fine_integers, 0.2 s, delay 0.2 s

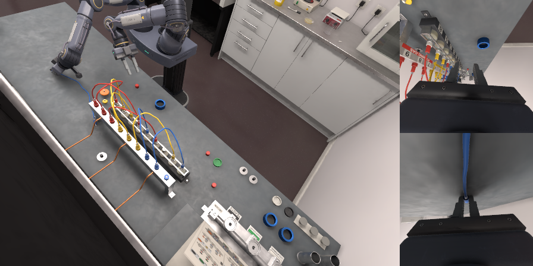R 689 -118 16, 32 -63 -71, 89 46 0, 11. L 443 285 187, 12 69 -71, -98 17 0, 32. Base. Camera 900 991 956, -49 -24 -84, -67 72 18
68905,-11811,1577,12561,20745,-5230,1134,44318,28485,18671,-15839,18870,6536,3226,0,0,0

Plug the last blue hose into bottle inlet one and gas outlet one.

68740,-12492,2492,12647,20708,-5285,21,44318,28490,18670,-15840,18870,6535,3226,9,17,0
